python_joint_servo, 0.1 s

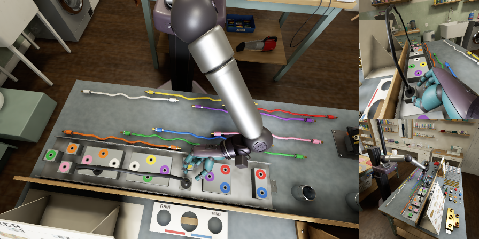R joints -10 80 36 61 88 -89 15, 679 112 930, 65 -27 -71, -38 -92 1, 16, tips 15 25 124, 15 69 125, 6 44 69, -10 41 61, -22 40 55. Torso joints 802. Base. Camera 747 74 1506, -41 -4 -91, -12 99 1
arm.servo_j([-0.180, 1.392, 0.629, 1.056, 1.530, -1.558, 0.261])
arm.gripper.move(0.016)
arm.move_thumb(0.015, 0.025, 0.124)
arm.move_index(0.015, 0.069, 0.125)
arm.move_middle(0.006, 0.044, 0.069)
arm.move_ring(-0.010, 0.041, 0.061)
arm.move_little(-0.022, 0.040, 0.055)
torso.move(0.802)
base.move(0.000, 0.000, 0.000)

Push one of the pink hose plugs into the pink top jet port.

arm.servo_j([-0.106, 1.286, 0.678, 1.273, 1.525, -1.462, 0.124])
arm.move_index(0.015, 0.068, 0.125)
arm.move_middle(0.006, 0.044, 0.071)
arm.move_ring(-0.010, 0.041, 0.063)
arm.move_little(-0.021, 0.039, 0.058)
